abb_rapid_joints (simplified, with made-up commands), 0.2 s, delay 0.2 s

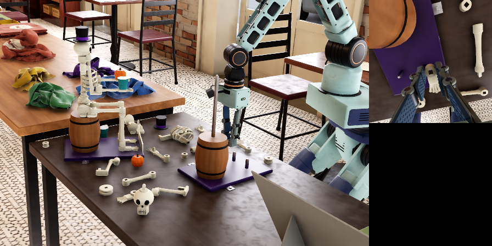R joints -21 33 -14 115 14 34 -23, 462 75 89, -1 0 -100, 36 -93 0, 22. Torso joints 307. Base. Camera 1044 1552 741, -26 -90 -36, -96 26 4
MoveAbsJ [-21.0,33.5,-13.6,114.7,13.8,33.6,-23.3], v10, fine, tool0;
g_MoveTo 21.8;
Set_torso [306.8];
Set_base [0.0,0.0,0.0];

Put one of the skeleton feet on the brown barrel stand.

MoveAbsJ [-22.4,33.3,-13.3,117.1,14.1,31.2,-22.1], v100, fine, tool0;
g_MoveTo 0.0;
